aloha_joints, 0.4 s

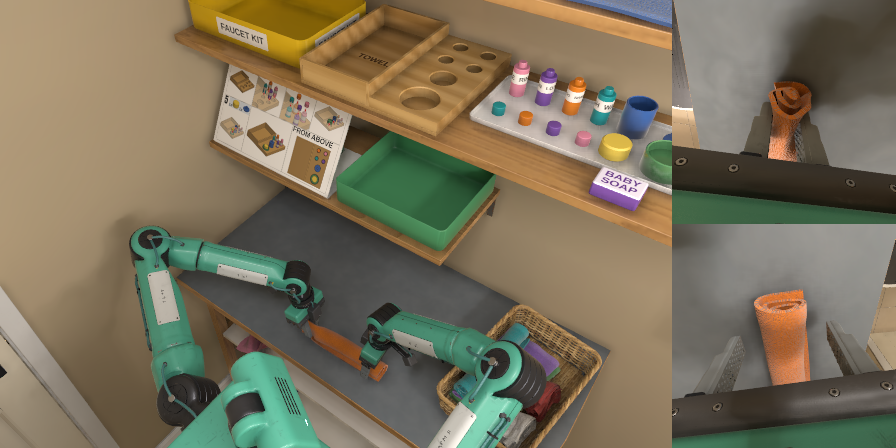R joints 123 9 -123 107 -60 49 -15, 484 50 45, -1 15 -99, -100 -7 -1, 82. L joints 118 59 -123 123 -78 67 -31, 474 256 23, 1 -17 -99, 100 2 0, 22. Torso joints 491. Base. Camera -167 -389 1362, 54 45 -71, 61 -79 -4
[2.055, 1.037, -2.152, 2.155, -1.369, 1.167, -0.549, 0.20, 2.150, 0.156, -2.147, 1.870, -1.039, 0.863, -0.269, 0.74, 0.491, 0.000, 0.000, 0.000]

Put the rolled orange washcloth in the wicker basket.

[2.055, 1.037, -2.152, 2.155, -1.369, 1.167, -0.549, 0.18, 2.148, 0.151, -2.156, 1.866, -1.029, 0.853, -0.221, 0.74, 0.491, 0.000, 0.000, 0.000]
